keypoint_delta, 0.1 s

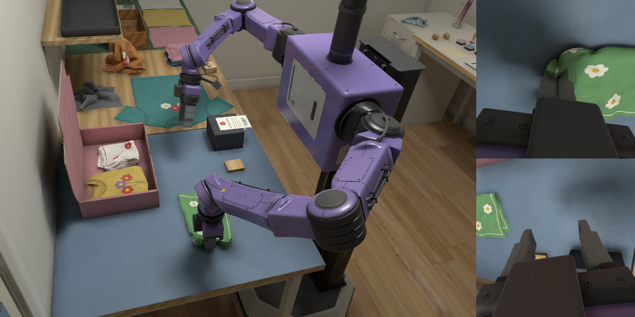R -119 760 1079, -10 94 -34, -33 29 90, 60. L -14 883 684, -1 100 6, -23 -6 97, 5. Base. Camera 896, 5 64 76, 100 -7 0

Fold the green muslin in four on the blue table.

R499500500 L500503502499500504501500495
